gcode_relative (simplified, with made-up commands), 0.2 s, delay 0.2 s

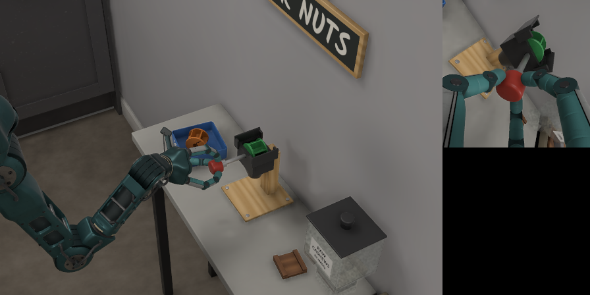R 581 -48 188, 91 -17 -38, 3 -89 46, 29, tips 0 -25 151, 14 8 151, -24 14 152. Base. Camera -126 -974 1343, 45 57 -69, 78 -62 0

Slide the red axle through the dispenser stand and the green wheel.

G91 G1 X1.5 Y-0.3 Z0.0 A0.0 B0.0 C0.0 S14.0
